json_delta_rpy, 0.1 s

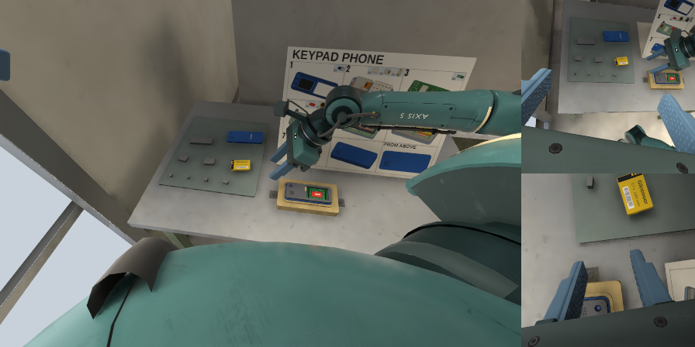R 393 -210 75, 25 48 -84, 88 -47 -1, 45. L 350 115 419, 50 -53 -68, -71 -70 3, 110. Base. Head -25 52. Camera 97 -32 487, 56 -26 -79, -42 -91 0

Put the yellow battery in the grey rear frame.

{"right": {"position": {"x": 18.3, "y": 13.7, "z": -1.3}, "rotation": {"roll": 0.3, "pitch": -0.1, "yaw": 1.0}}}
